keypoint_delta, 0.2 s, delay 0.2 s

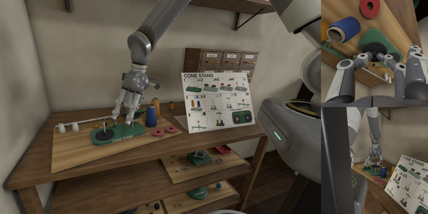R -107 273 615, -14 99 5, -30 0 -95, 10, tips 0 -17 175, 30 103 173, 0 16 177, -30 103 173. Base. Camera 1170, 2 38 93, 100 -5 0

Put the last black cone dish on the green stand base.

R497504498500501494507501513t500505498i500505497m500493497r500505497 B500500500
